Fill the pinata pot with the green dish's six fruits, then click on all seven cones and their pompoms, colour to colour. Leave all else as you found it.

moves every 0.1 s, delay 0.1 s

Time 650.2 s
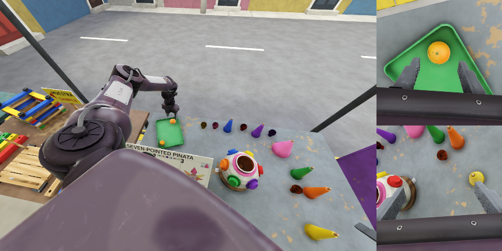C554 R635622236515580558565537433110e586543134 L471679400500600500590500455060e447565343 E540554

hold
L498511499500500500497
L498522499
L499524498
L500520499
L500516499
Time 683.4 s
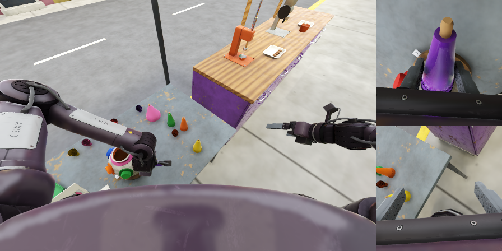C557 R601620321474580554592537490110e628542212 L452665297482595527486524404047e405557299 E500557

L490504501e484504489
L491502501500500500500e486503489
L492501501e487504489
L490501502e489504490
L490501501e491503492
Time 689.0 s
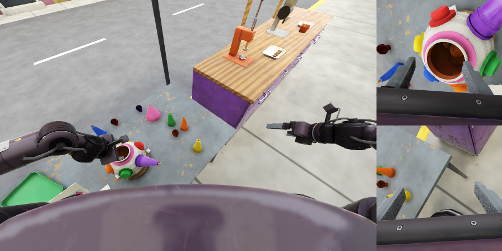C557 R601620322474580554592537490110e629542212 L414642308491592537541537417074e371553230 E500557

L445502521507481488500e506507462
L445504521506481488500e504508476
L445507521506481488500
L446510522506481487500
L448513521505482487500
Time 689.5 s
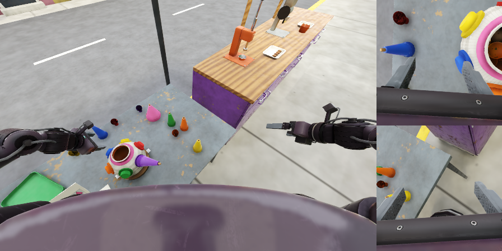C557 R601620322474580554592537490110e629543213 L384645320498589546575532443074e373556220 E500557

L449515522505482487500
L451520522505482486500e495493528
L454524522505482486500e494490538
L461530521504483487500
L471534519504484487500
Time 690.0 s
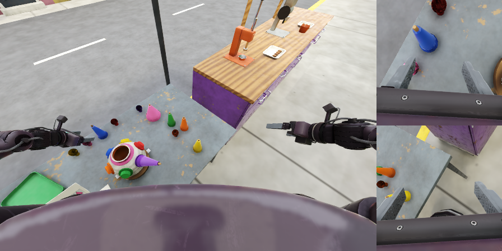C557 R601620322474580554592537490110e629542212 L358658333504584553596512474074e371553237 E500557

Re501500501 L483533515503487489500e504512540
L494529509502490492500
L501519503501494495500
L502505501
hold
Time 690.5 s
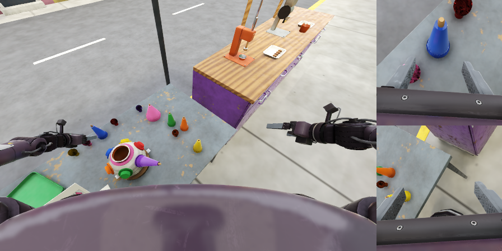C557 R601620321474580554592537490110e629542212 L352670338506582557599500489074e373557250 E500557

hold
hold
hold
L502500500
hold
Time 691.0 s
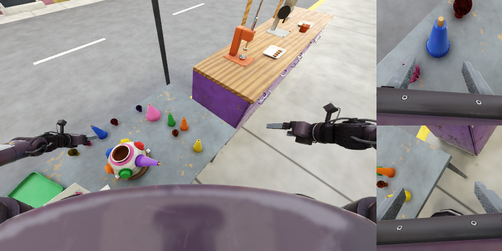C557 R601620321474580554592537490110e629542212 L353670338506582557599500489074e373557250 E500557

hold
L501499499
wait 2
L500508511
L499517523
L501520526
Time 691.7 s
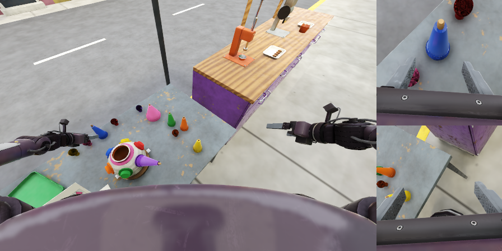C557 R601620322474580554592537490110e629542213 L353674343506582557599500489074e375561258 E500557

L502519522500499500500
L502516517
L502511512
L502508508
L501506507500500500496
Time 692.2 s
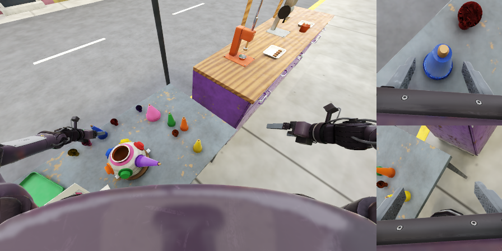C557 R601620321474580554592537490110e629542212 L354683352506582557599500490074e381571268 E500557

L500503504
hold
hold
L501498499501500501496
hold
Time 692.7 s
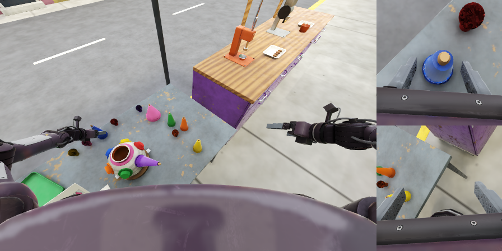C557 R601620321474580554592537490110e629542212 L354683353506582557599500490066e382572269 E500557

L500499499500500500496
hold
L501499499500500500496
hold
L500499499500500500496
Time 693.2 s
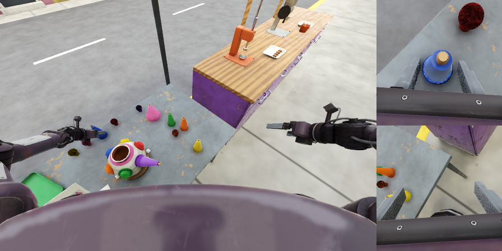C557 R601620321474580554592537490110e629542212 L354683353506582557599500490058e382572269 E500557

hold
L500499499500500500496
hold
L501499499500500500496
hold
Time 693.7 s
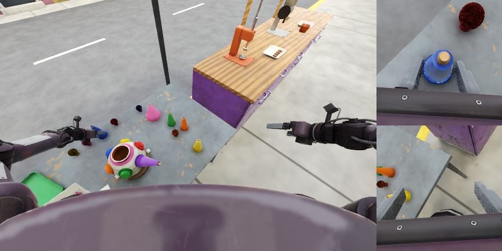C557 R601620321474580554592537490110e629542212 L354684353506582557599500490046e382572269 E500557

L500499499500500500496
hold
L501499499500500500496
hold
hold
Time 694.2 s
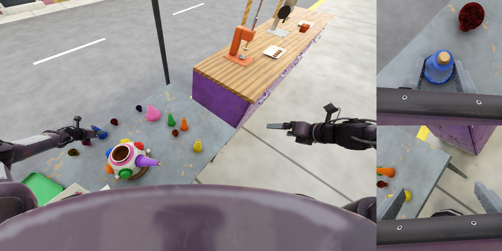C557 R601620321474580554592537490110e629542212 L354684353506582557599500490044e382572269 E500557

hold
hold
hold
L500498499
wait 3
L501481497499498497500
L502464495496495493500
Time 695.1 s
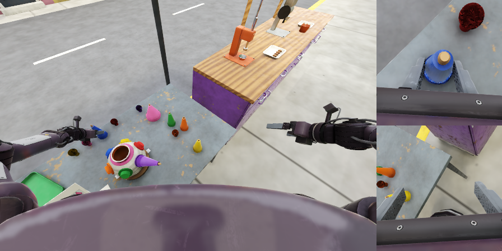C557 R601620321474580554592537490110e629542212 L354680353507582557600498491044e380569267 E500557

L505465487491490486500
L511476479487485480500
L513483475485483479500
L514486474483482479500
L514487473482482480500
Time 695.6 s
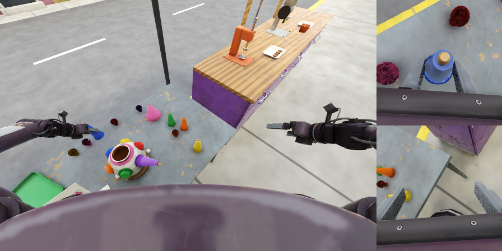C557 R601620321474580554592537490110e629542212 L359668343522589540592467522044e376559261 E500557

L515488472482482481500
L516490471481482482500
L517491471480482483500
L518492471479482484500e502496508
L518493472478482485500
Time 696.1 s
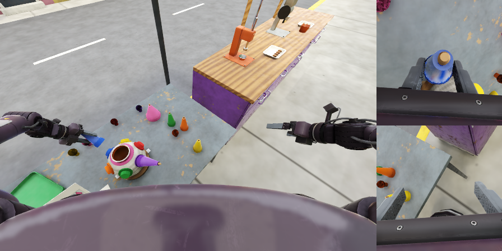C557 R601620321474580554592537490110e629542212 L367663328542589518563457564044e375557260 E500557

L518494475478483486500
L519496476479485488500
L517498482483488491500
L514499487487491494500
L508500492492495497500
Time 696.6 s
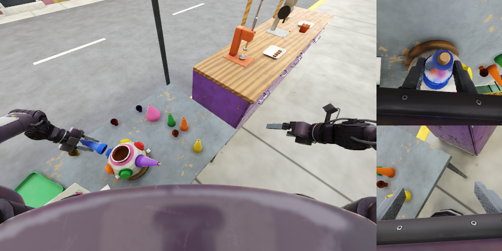C557 R601620321474580554592537490110e629542212 L376662317556583501536474590044e377559265 E500557

L503499497497498499500
L501499499
hold
L501500499
L506502496
L511504494
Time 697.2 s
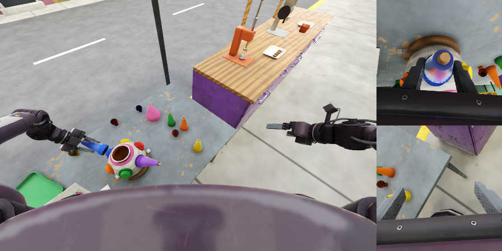C557 R601620321474580554592537490110e629542212 L377662317557582500534476591044e377559265 E500557

L512504494
L512503495500500499500
L513503495
L515503496
L515501497
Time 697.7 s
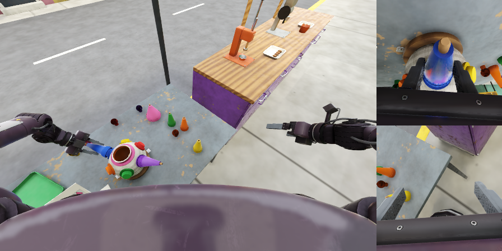C557 R601620321474580554593537490110e630542212 L384665314557582500534476591044e376559260 E500557

L514501496
L513502496
L511503496
hold
hold
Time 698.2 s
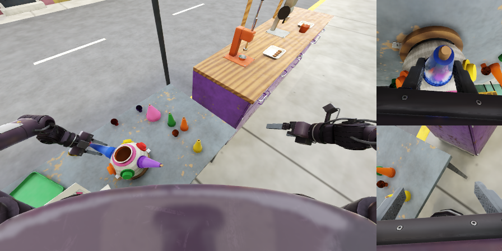C557 R601620321474580554592537490110e629542212 L387664314557582501533476591044e375559258 E500557

hold
hold
L509504496
L510503495499502500500
L510504495
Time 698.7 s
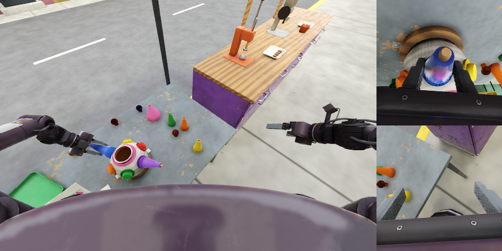C557 R601620321474580554593537490110e630542212 L387664314557582501534476591044e375558258 E500557

L510505495
hold
hold
L506503496
L502502498
L499500499
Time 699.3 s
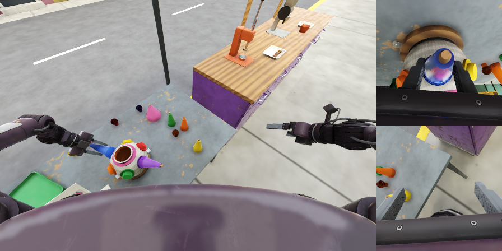C557 R601620321474580554593537490110e629542212 L387664314557582500534476591044e375558257 E500557

L496499500
L495498500
hold
hold
hold
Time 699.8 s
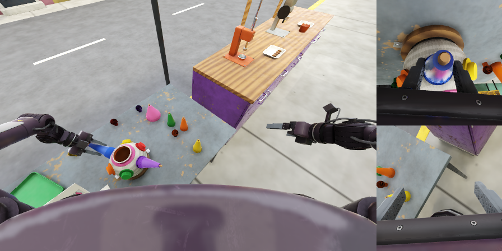C557 R601620321474580554592537490110e629542212 L386664314558582499535477591044e375559259 E500557

hold
hold
L498499499500500500522
hold
hold
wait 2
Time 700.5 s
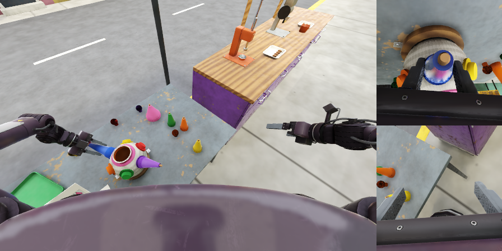C557 R601620321474580554592537490110e629542212 L386664314558582499535477591054e375559260 E500557

hold
hold
hold
L488481500
L478463500503502501500
L488456501511508501500
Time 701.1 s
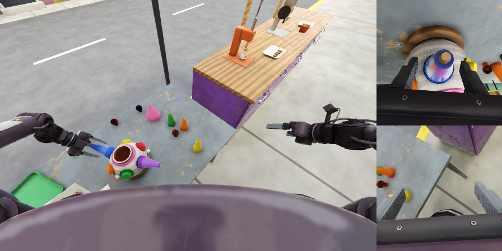C557 R601620321474580554592537490110e629542212 L382658314557582500535476591066e374556258 E500557

L507458501519515501508
L528465502521520499500
L545472503520522498500
L555481504517523496500
L559490504515523495500
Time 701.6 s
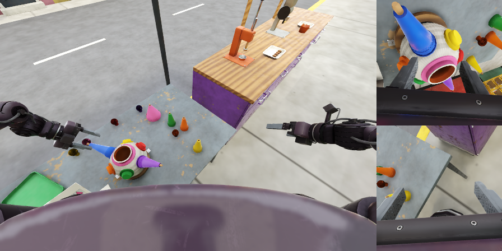C557 R601620321474580554592537490110e629542213 L394639316559580508560449561073e371552244 E500557

L560497504515523496500
L559501504516522496500
L558504503518522497500
L558507502521521497500
L558509503522521497500e502501517
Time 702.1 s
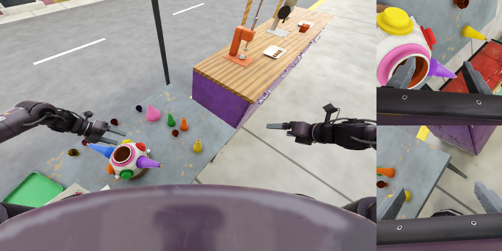C557 R601620321474580554592537490110e629542212 L427639319567574505573433512074e372553247 E500557

L557511504522520497500e505502523
L556513505523520498500e506506528
L555516503523520498500e509509530
L554517504523519498500e512511533
L553520504524518498500e516514537
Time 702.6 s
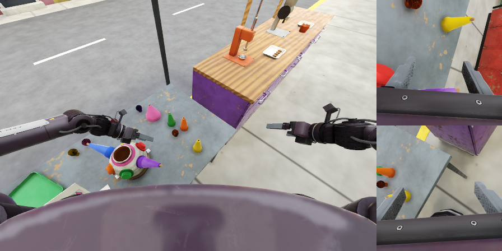C557 R601620321474580554592537490110e629542212 L458647321573568507563437455074e376556263 E500557

L552523504524518499500e519518536
L551524504524518499500e523521536
L550527504525518499500e528524536
L548531504525517499500e532527534
L542533503524516499500
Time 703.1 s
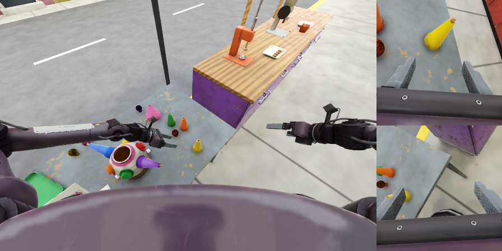C557 R601620321474580554592537490110e629542212 L485658323577563510541463416074e386565279 E500557

L535535503522515500500
L524532502519512500500
L514527501515508500500
L505516501508504500500
L500505500
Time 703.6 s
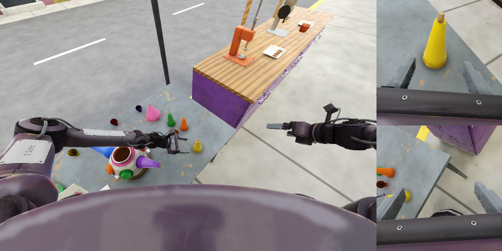C557 R601620321474580554592537490110e628542212 L503676325581557512516499401074e402580289 E500557

hold
hold
hold
hold
L498500500
L498501500
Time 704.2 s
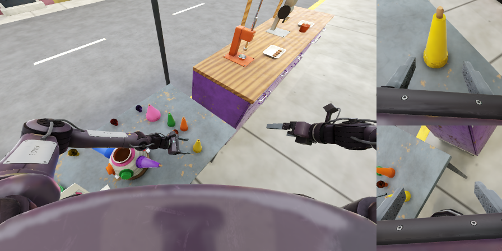C557 R601620321474580554592537490110e628542212 L502677325581557513516500401074e402580289 E500557

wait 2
L499499499
hold
L506503501
L518509505501500500500
L526512507
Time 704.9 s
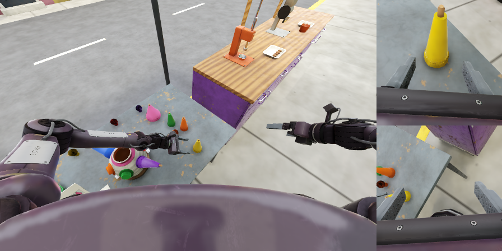C557 R601620321474580554592537490110e628542212 L503678326581557513516500401074e403581290 E500557

L526512506e527512510
L522510503e523509508
L517507501
L512506501
L509504501
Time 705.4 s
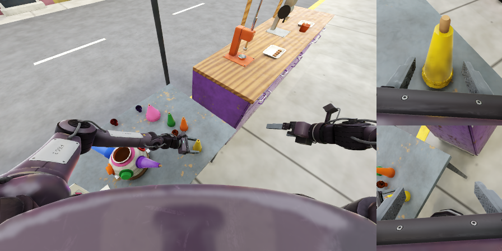C557 R601620321474580554592537490110e628542212 L517684329581557513516500401074e416588294 E500557

L506503500500500500496
hold
hold
L499499499
hold
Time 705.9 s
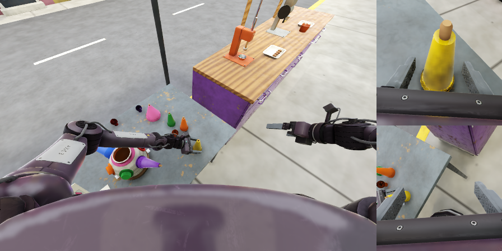C557 R601620321474580554592537490110e628542212 L519685329581557513516500401073e418589294 E500557

L499499499500500500496
hold
L499499499501500500496
hold
L499499499500500500496
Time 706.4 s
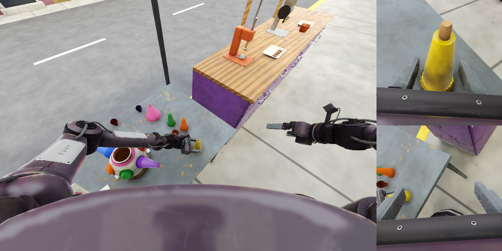C557 R601620321474580554592537490110e628542212 L520685329581557513516501401062e418589294 E500557

hold
L499499500500500500496
hold
L500499499500500500496
hold
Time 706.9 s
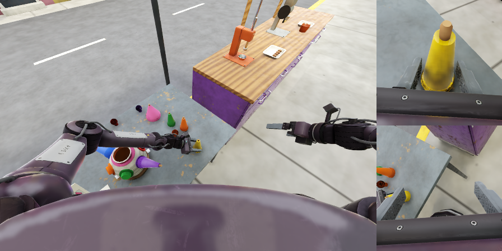C557 R601620321474580554592537490110e628542212 L519685329581557513516500401054e418589294 E500557

L499499499500501500496
hold
L499500499500500500496
hold
L499499499500500500496
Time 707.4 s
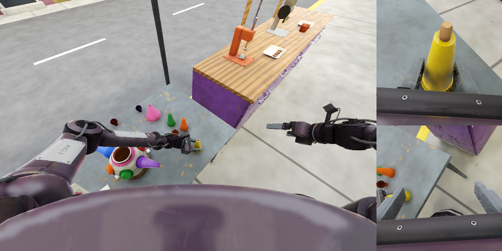C557 R601620321474580554592537490110e628542212 L520685329581558512515500401046e418589294 E500557

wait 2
L496477500497498501500
L490456501493496502500
L474455504487492504500e470464503
L457464506481489507500
L446472509478487508500
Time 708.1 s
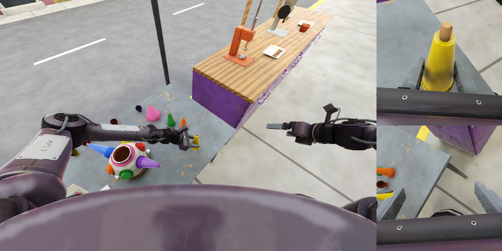C557 R601620321474580554592537490110e628542212 L514672330578562512522490403046e408579295 E500557

L442478510478486508500
L440483511479485508500e478474490
L439486511479485509500
L438489510480484510500
L438490510481483510500
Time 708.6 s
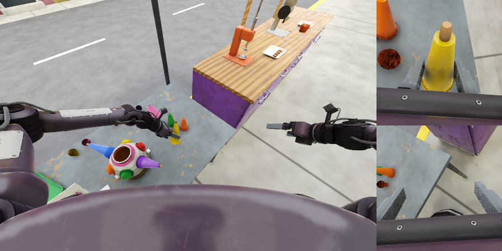C557 R601620321474580554592537490110e628542212 L480660337563577502554458427046e392562288 E500557

L437492510482483511500e493483495
L436493510482482511500e497484500
L436495509483481511500
L436497508484481512500
L436499508484481513500
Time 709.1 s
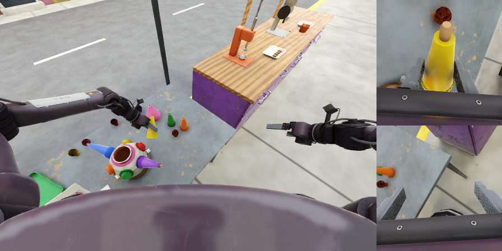C557 R601621321474580554592537490110e629542212 L445657342547588494582454465046e389555285 E500557

L437501508485481513500
L440505506488481512500e510499512
L445509503491482512500e510500511
Re501503502 L458514499492485511500e512505511
L473517495492489508500
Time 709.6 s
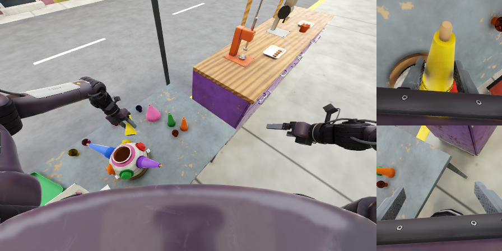C557 R601621321474580554592537490110e629543211 L414660345531594486595470506046e394555290 E500557

L487512495495494505500
hold
hold
hold
L499499499
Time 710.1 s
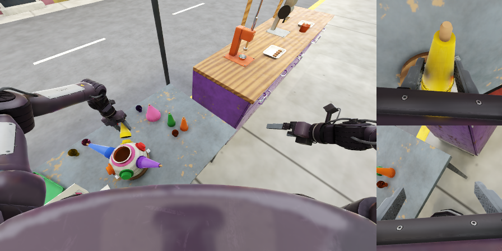C557 R601620321474580554592537490110e629542211 L409663344526595482596477515046e396557292 E500557

hold
L501501496
L503503490
L503503486
L502503486
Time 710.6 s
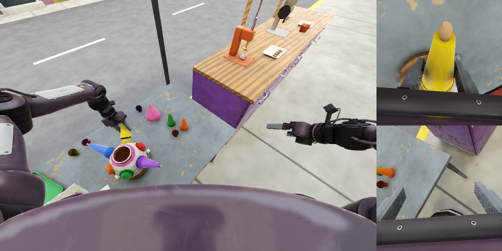C557 R601620321474580554592537490110e629542211 L410664342526595482596477515046e393557289 E500557

L502503488500500499500
L503504489
L503504489
L502502489
L502501489
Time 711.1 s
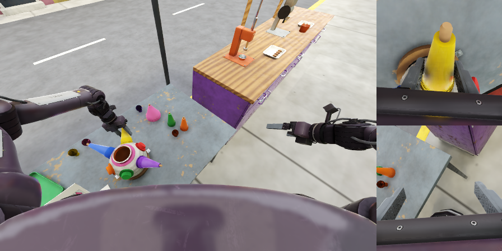C557 R601620321474580554592537490110e629542211 L411666337526595483596476515046e389557285 E500557

hold
hold
hold
hold
L502503489
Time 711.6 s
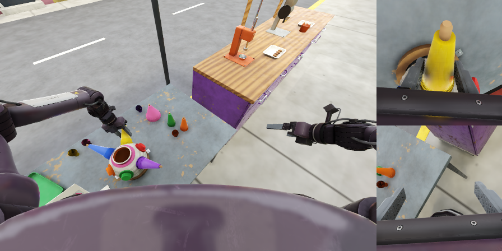C557 R601620321474580554592537490110e629542211 L411666335526595484596476515046e389557284 E500557

L502504486
L502505484
L503505484
L503505484
L503505485
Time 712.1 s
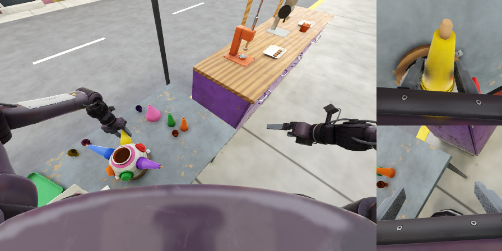C557 R601620320474580554592537490110e629542210 L411666334526595485596476515046e387556281 E500557

L502503490
L501501495
L500499499
L499497502
L499497503
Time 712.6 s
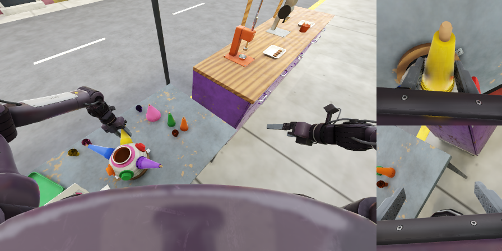C557 R601620321474580554592537490110e628542211 L411666336527595482596476515046e389557285 E500557

hold
hold
hold
hold
hold
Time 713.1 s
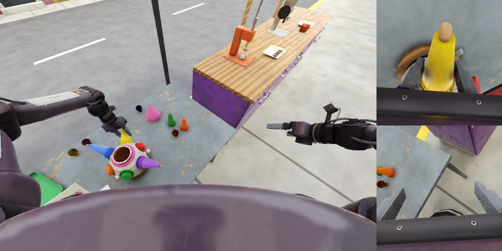C557 R601620321474580554592537490110e629542211 L411666336527595482596476515046e390557286 E500557

L500496502501500500520
hold
hold
hold
hold
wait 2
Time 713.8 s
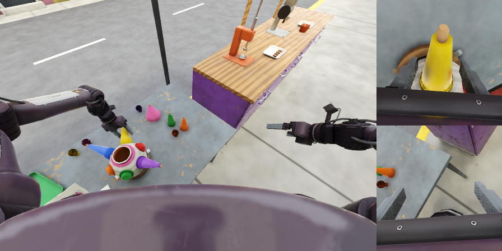C557 R601620321474580554592537490110e629542211 L411665337527595483596476515066e390557286 E500557

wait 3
L500500498
hold
hold
L500499499
hold
L499496499
L495480502
